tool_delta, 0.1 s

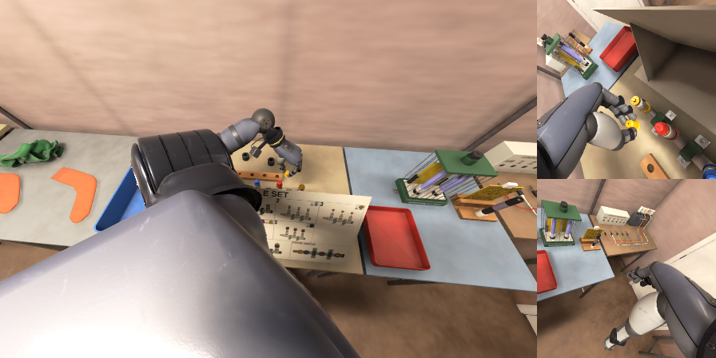R 550 197 -130, 0 100 0, 83 0 55, 96, tips 15 -12 123, 21 106 124, 4 106 125, -13 107 122, -28 104 102. L 73 564 384, 0 100 0, -92 -1 38, 8, tips 14 -33 124, 24 -56 126, 6 -57 125, -10 -42 58, -22 -41 52. Base. Head 57 58. Camera 735, 0 85 53, 100 0 0

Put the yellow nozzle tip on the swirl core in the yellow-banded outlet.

R500500500500500500500t500500500 L505452502501500512492t501492498i499504499m500503499r500500500l500500500 B500500500
